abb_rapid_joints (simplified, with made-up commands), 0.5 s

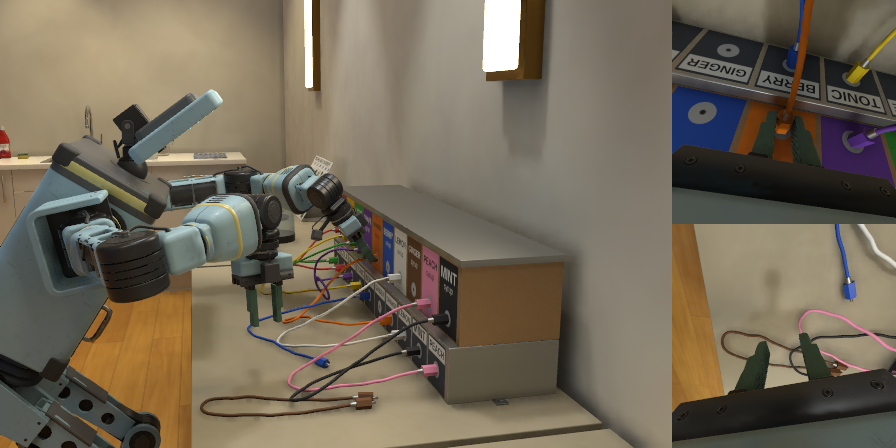R joints 135 75 -90 126 -86 99 -59, 414 -360 135, 4 -7 -100, 94 35 1, 38. L joints 129 9 -91 66 66 -74 60, 721 29 151, 55 -1 -83, 1 100 0, 19. Torso joints 306. Base. Camera 303 -1615 557, 19 96 -19, 98 -20 -1
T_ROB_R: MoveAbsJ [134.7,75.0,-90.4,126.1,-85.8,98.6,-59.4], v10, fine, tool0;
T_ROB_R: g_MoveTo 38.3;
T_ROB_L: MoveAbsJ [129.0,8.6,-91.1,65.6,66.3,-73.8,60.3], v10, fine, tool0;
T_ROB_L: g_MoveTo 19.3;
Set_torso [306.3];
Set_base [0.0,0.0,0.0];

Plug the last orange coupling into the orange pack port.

T_ROB_L: MoveAbsJ [129.0,8.7,-91.0,65.9,66.7,-74.2,60.4], v10, fine, tool0;
T_ROB_L: g_MoveTo 38.3;
Set_base [-0.7,0.1,0.0];
